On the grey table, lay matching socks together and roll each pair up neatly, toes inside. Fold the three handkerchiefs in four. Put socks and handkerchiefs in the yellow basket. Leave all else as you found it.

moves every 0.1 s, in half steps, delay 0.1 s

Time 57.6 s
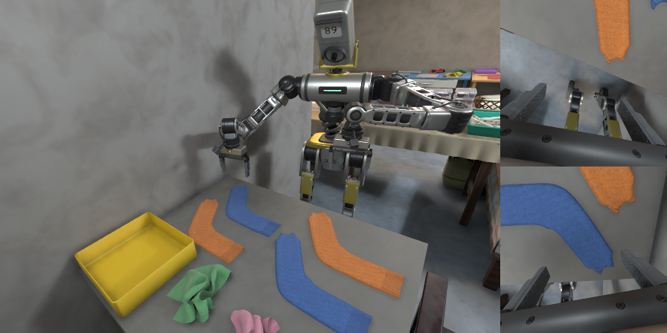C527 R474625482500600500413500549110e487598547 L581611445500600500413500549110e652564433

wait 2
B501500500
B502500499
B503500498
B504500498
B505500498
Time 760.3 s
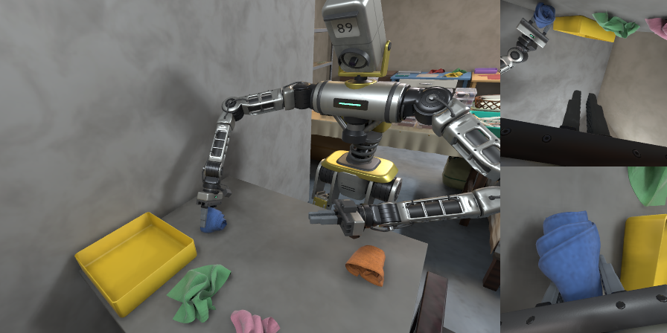C527 R445652430479586453466448421040e478561509 L534614386400497501499497400010e654589368

R510496521515500493500e498484498
R513500531519500492500
R510496523515500493500
R506498517511500495500
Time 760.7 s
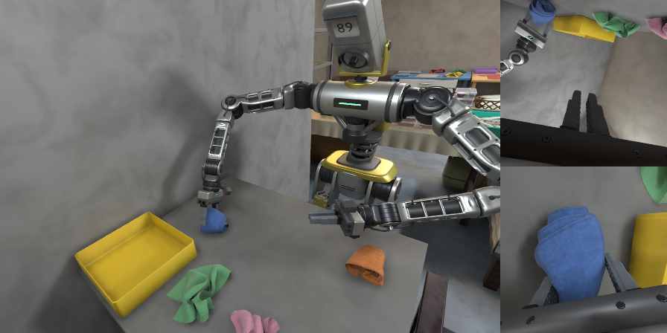C527 R447652435483591462464458417062e477558509 L533613386400497501499497400010e653589368

hold
hold
hold
hold
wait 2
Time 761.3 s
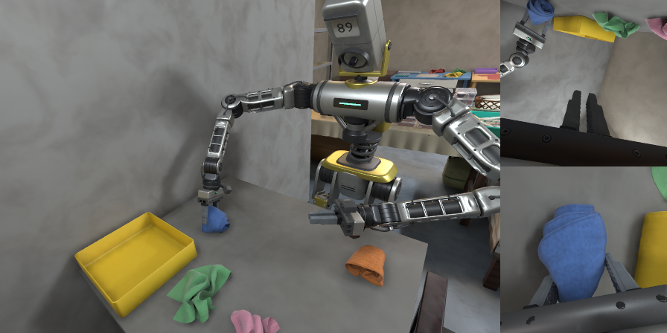C527 R448652437485593466463463415062e477558510 L534614386400497501499497400010e653589368

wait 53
R500500502506500497538
R502498504513500495500
R504494504521500490500
R505492507529500487500
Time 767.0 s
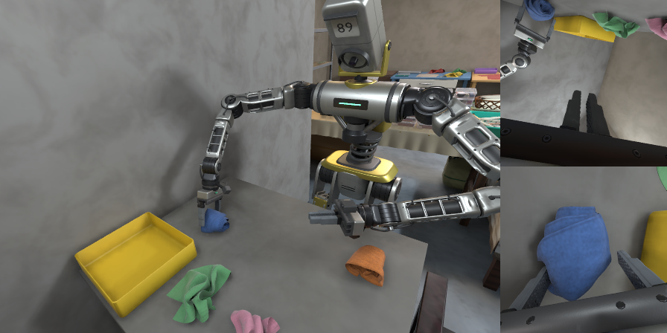C527 R448652437488595472462469413100e477558508 L534614386400497501499497400010e654589368

R504492504525500488500
R502494504517500494500
hold
hold
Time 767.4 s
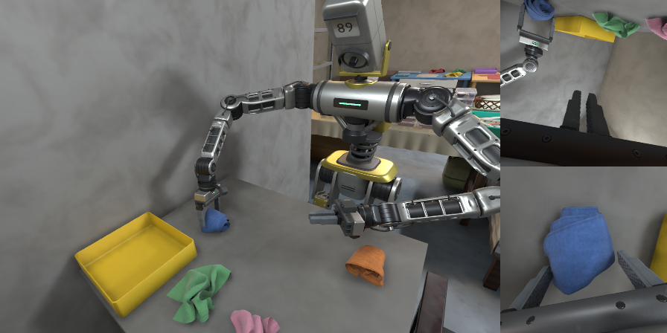C527 R449650438494599487460486409100e477557501 L534614386400497501499497400010e654589368

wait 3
R502490500
R502478500
R500458500
R498442500e499466514
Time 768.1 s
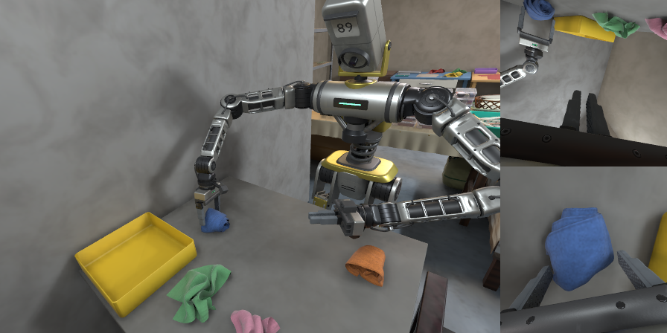C527 R449649438494599487460486409100e477556502 L533614386400497501499497400010e653589368

R498432500
R502432502498502500500
R503434508494504501500
R505436513491506505500
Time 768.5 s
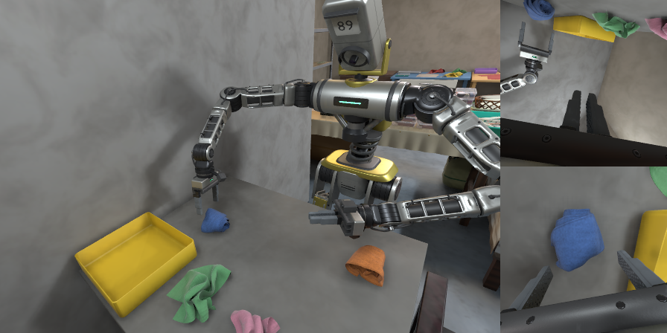C527 R449634439494599487460485410100e477549506 L534614386400497501499497400010e653588368

R505452513494506503500
R505472511496504502500
R502488504
hold
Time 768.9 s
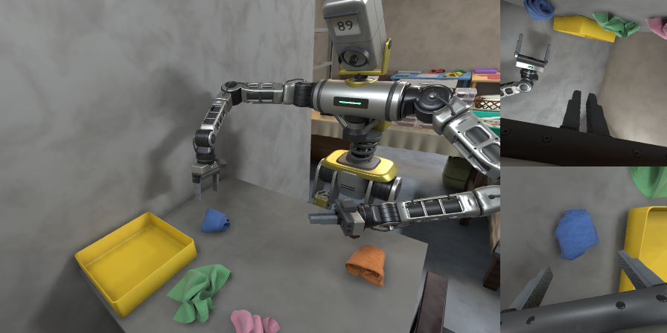C527 R450624441491598482457480412100e478545515 L534613386400497501499497400010e653588368

hold
hold
hold
L498500500498500500500
L494502501492502499500
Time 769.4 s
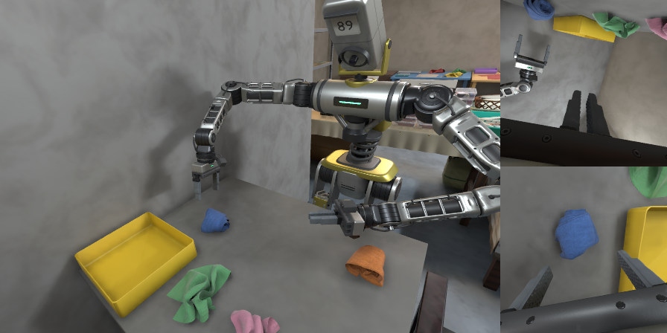C527 R450623441491598482457480412100e478545515 L534614386400497501499497400010e653588368

L487506505484504498500
L481508508474506495500
L473510509466508495500
L467512509458510494500
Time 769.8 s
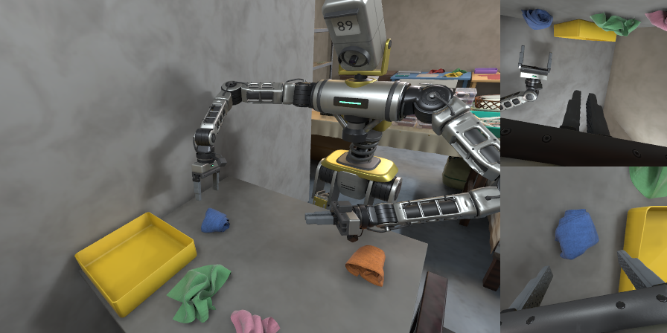C527 R450623441491598482457480412100e478545515 L530615387400500505495482402010e651589368

L463514512450514493500e461500486
Re502494500 L459516512442518494500e455496484
L452516513434520494500e451494487
L450518513428522495500e447490491
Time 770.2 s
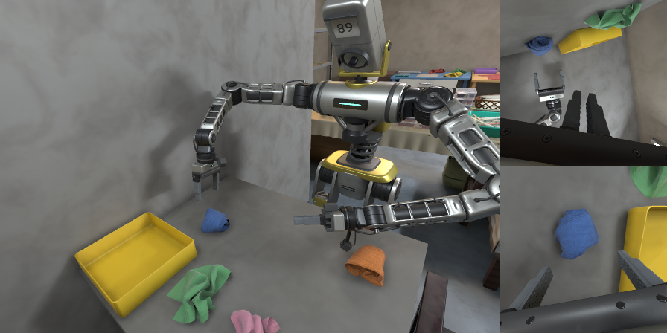C527 R450624441491598482457480412100e478545515 L523618389401506513485452414010e643589366

L448518513424524497500e443488490
L447518509418528496500e439484490
L447516507414532498500e437480492
L447514503410534497500e434474494
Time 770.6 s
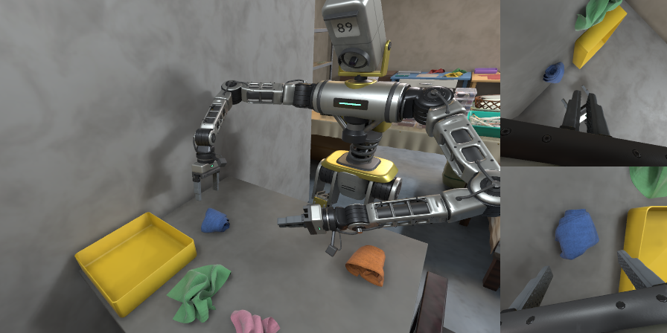C527 R450624441491598482457480412100e478544515 L510622392406522525470411465010e631587364

L448512499408536499500e432472497
L450508495408540499500e434466499
L452506493408544499500
L455500486408544499500
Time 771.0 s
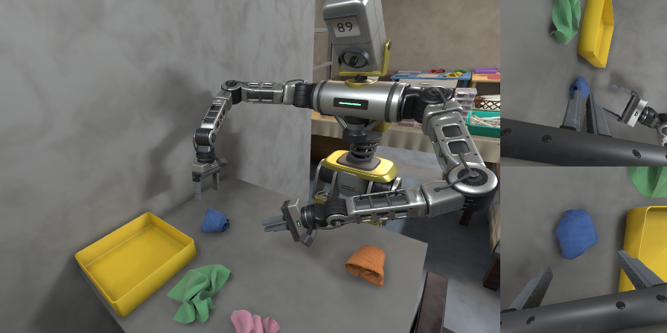C527 R450623441491598482457480412100e478544515 L499624392414542528470412537010e616581363

L458496480412544497500
L462490476414544496500
L466484475418544496500
L469480473424542495500
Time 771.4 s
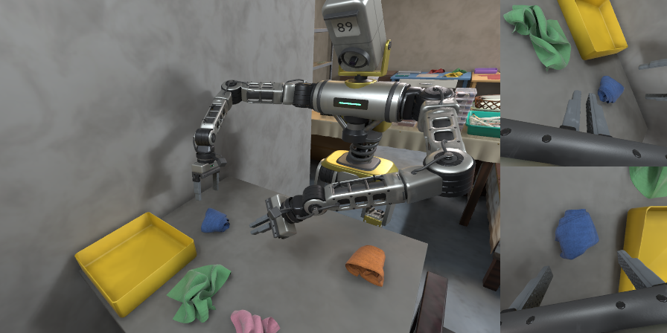C527 R450623441491598482457480412100e478544515 L491623388424561522490455589010e603571364

L473478471430538493500
L477476472437536492500
L480474474444534493500
L482474476451528491500
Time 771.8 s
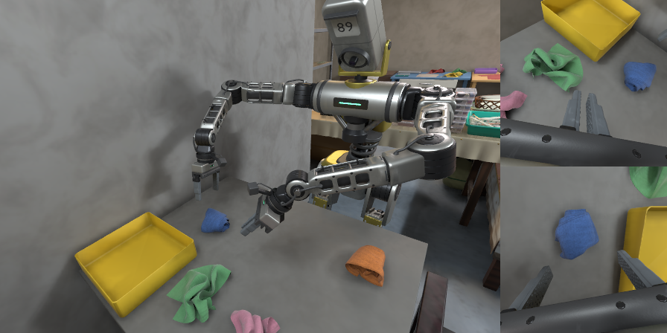C527 R450623441491598482457480412100e478544515 L485618382432572509517503599010e593561367

L486476479459524492500
L490478483467520493500
L493484487474514495500
L495486491482510496500
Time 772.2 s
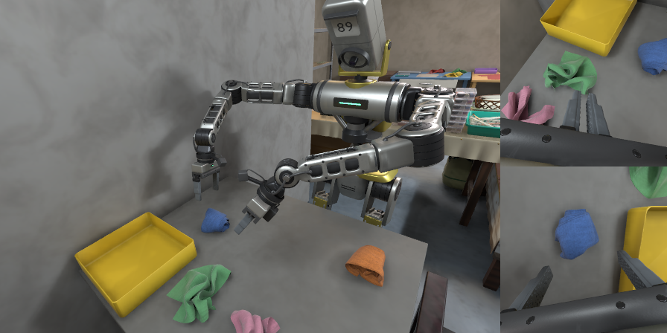C527 R450623441491598482457480412100e478544515 L482613378437577499534529589010e588555370

L498494496
L498496498498502500500
hold
hold
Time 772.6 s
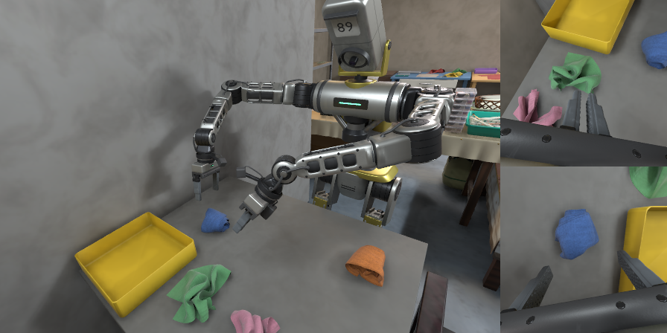C527 R450623441491598482457480412100e478544515 L482611377437578496538534586010e587553371

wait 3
L500502500
hold
L500502500
L500502500
Re502504504 L500504500e500504500
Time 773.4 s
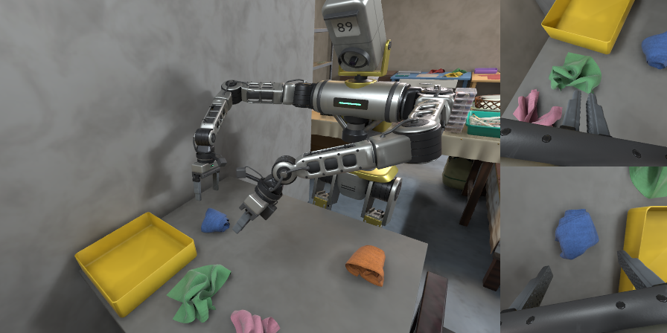C527 R450623441491598482457480412100e478544515 L482612377437578497538534586010e587554371

L500504500e500504500
L500502500e498506500
R500498500 L500502500
L500506500
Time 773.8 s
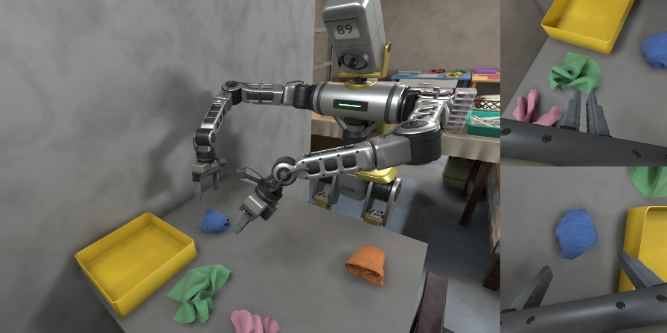C527 R450623441491598482457480412100e478545515 L482612377437578497538534586010e587554371

L500506500
L500506500
Re500508504 L500506500e500508498
Re502510504 L500506500e500508500
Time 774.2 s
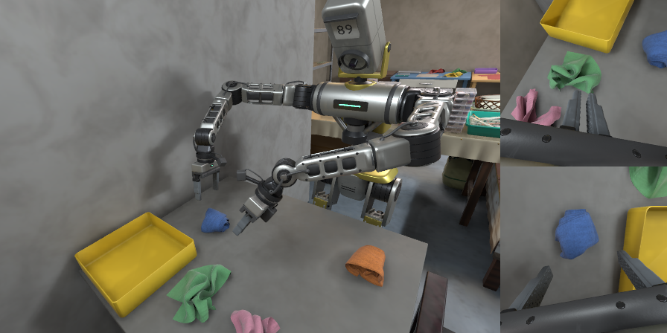C527 R450623441491598482457480412100e478545515 L482614377437578497538534586010e586555371

L500506500e500506500
L500506500e500506500
L500506500e500506500
L500510500e500510500
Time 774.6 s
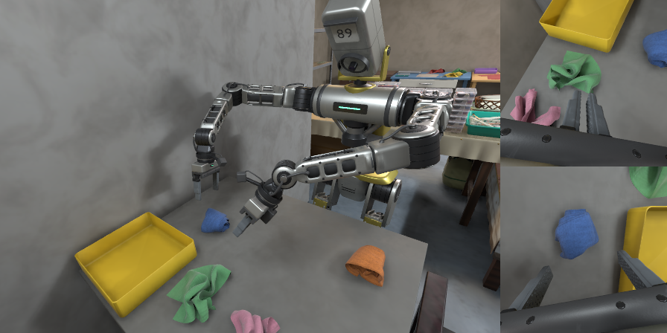C527 R450623441491598482457480412100e478546515 L482615377437578497538534586010e586557371

L500508500e500506500
L500508500e500508500
L500506500e500506500
Re502510504 L500510500e500510500
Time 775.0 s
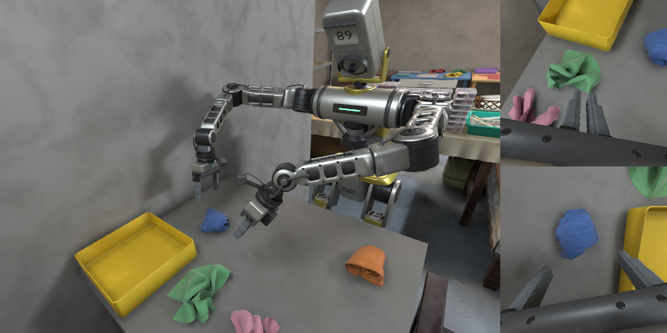C527 R450623441491598482457480412100e478547516 L482617377437578497538534586010e586558371

L500508500e500508500
Re500508504 L500510500e500512498
Re500508504 L500508498e500512498
Re502510504 L500512498e500512500
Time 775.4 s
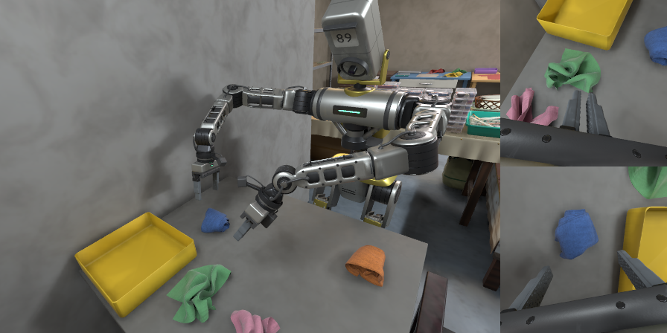C527 R450623441491598482457480412100e478548516 L482619377437578497538534586010e587560371

L500510500e500508500
Re502506502 L500510502e500510500
L500508500e500508500
L500510500e500510500
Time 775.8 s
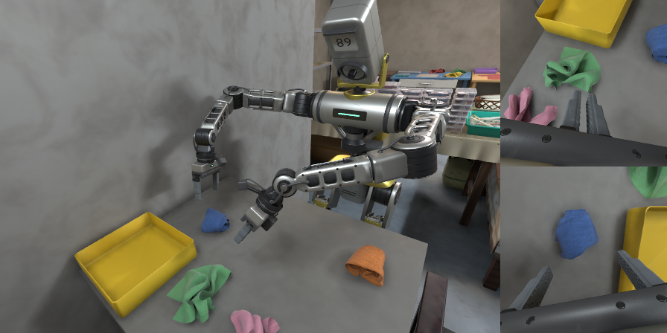C527 R450623441491598482457479412100e479550517 L482621377437578497538534586010e587563371

L500510500e500510500
Re502510504 L500512500e500512500
L500512500e500512500
L500512500e500512500
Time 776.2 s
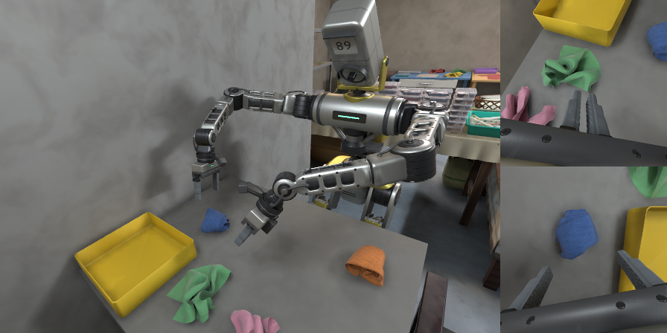C527 R450623441491598482457480412100e479552517 L482623377437578497538534586010e587565371

L500510500e500508500
L500510500e500512500
L500510500e498514500
L500512500e500512500
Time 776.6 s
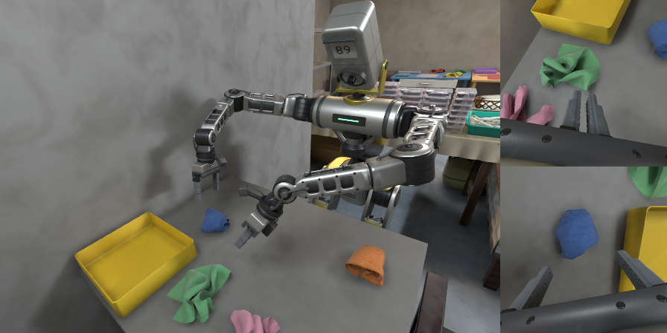C527 R450623441491598482457480412100e479553517 L482626377437578497538534586010e587567371

L500512498e500510500
L500512500e500512500
L500512500e500512500
Re502510504 L500510500e500510500
